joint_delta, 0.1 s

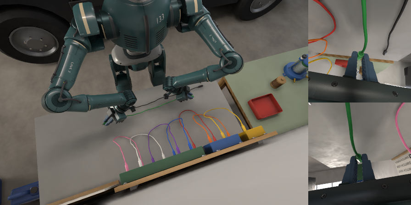R joints 84 33 -128 120 -123 103 -6, 335 -276 884, 16 -69 -71, 97 24 -1, 11. L joints 86 17 -134 118 -114 99 4, 317 223 870, 20 69 -70, -96 29 2, 11. Torso joints 461. Base. Camera 639 -160 1760, -36 17 -92, 31 95 5

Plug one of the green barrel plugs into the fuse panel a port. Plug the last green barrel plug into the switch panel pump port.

R538485503514488497439489 L539495485537458492445489 B500500500
